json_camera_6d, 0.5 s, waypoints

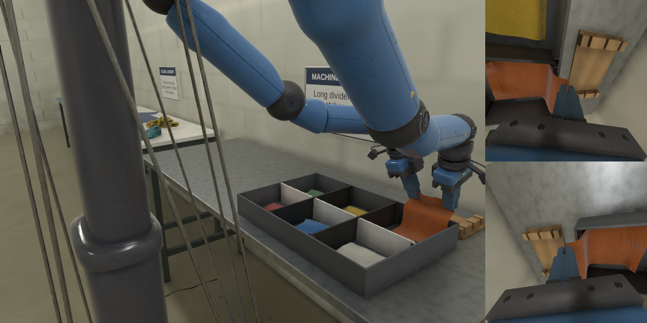R 548 111 928, 24 83 50, -80 46 -38, 3. L 492 91 1010, 40 89 23, 80 -46 38, 3. Base. Camera 512, -5 -96 -29
{"right": {"position": [0.548, 0.111, 0.928], "rotation": [0.550, 0.313, -0.774, -0.801, 0.460, -0.383], "gripper": 0.003}, "left": {"position": [0.492, 0.091, 1.010], "rotation": [-0.448, -0.035, 0.893, 0.801, -0.458, 0.385], "gripper": 0.003}, "base": [0.000, 0.000, 0.000]}

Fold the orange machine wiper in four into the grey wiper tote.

{"right": {"position": [0.549, 0.111, 0.929], "rotation": [0.549, 0.313, -0.775, -0.802, 0.458, -0.383], "gripper": 0.000}, "left": {"position": [0.494, 0.090, 1.011], "rotation": [-0.450, -0.042, 0.892, 0.803, -0.456, 0.384], "gripper": 0.001}, "base": [0.000, 0.000, 0.000]}
